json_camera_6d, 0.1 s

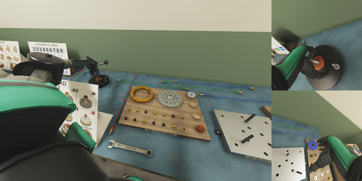R 637 -3 308, 3 75 66, 74 -46 49, 96, tips 15 -12 123, 21 106 124, 4 106 125, -13 107 122, -28 104 102. L -319 -102 861, 0 76 65, 37 60 -71, 74, tips 15 -3 124, 24 -93 125, 7 -92 125, -10 -40 65, -21 -39 59. Base. Head 38 39. Camera 517, -3 -76 -65
{"right": {"position": [0.637, -0.003, 0.308], "rotation": [-0.673, -0.470, 0.571, 0.738, -0.463, 0.490], "gripper": 0.096, "thumb": [0.015, -0.012, 0.123], "index": [0.021, 0.106, 0.124], "middle": [0.004, 0.106, 0.125], "ring": [-0.013, 0.107, 0.122], "little": [-0.028, 0.104, 0.102]}, "left": {"position": [-0.319, -0.102, 0.861], "rotation": [0.928, -0.243, 0.281, 0.371, 0.599, -0.710], "gripper": 0.074, "thumb": [0.015, -0.003, 0.124], "index": [0.024, -0.093, 0.125], "middle": [0.007, -0.092, 0.125], "ring": [-0.010, -0.040, 0.065], "little": [-0.021, -0.039, 0.059]}, "base": [0.000, 0.000, 0.000], "head": [0.665, 0.675]}

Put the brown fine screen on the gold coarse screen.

{"right": {"position": [0.637, -0.004, 0.308], "rotation": [-0.673, -0.469, 0.571, 0.738, -0.463, 0.490], "gripper": 0.096, "thumb": [0.015, -0.012, 0.123], "index": [0.021, 0.106, 0.124], "middle": [0.004, 0.106, 0.125], "ring": [-0.013, 0.107, 0.122], "little": [-0.028, 0.104, 0.102]}, "left": {"position": [-0.319, -0.101, 0.862], "rotation": [0.929, -0.241, 0.281, 0.371, 0.596, -0.712], "gripper": 0.051, "thumb": [0.015, -0.019, 0.124], "index": [0.023, -0.084, 0.126], "middle": [0.007, -0.082, 0.125], "ring": [-0.010, -0.040, 0.063], "little": [-0.021, -0.040, 0.056]}, "base": [0.000, 0.000, 0.000], "head": [0.664, 0.676]}
